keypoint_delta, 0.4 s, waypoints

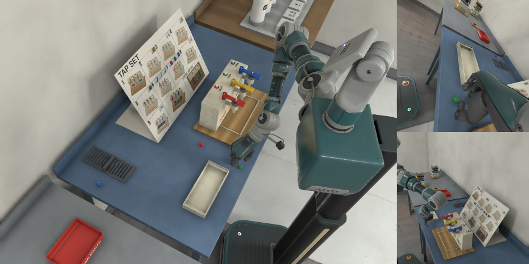R 256 1204 744, 1 100 -1, -84 1 -54, 15, tips 17 26 106, 17 68 108, 6 43 74, -10 41 66, -21 39 59. Base. Camera 2042, 5 80 59, 100 -7 0

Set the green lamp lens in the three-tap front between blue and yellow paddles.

R500539503498501498498500499t500500500i500500500m501500500r500500500l500499500 B500500500
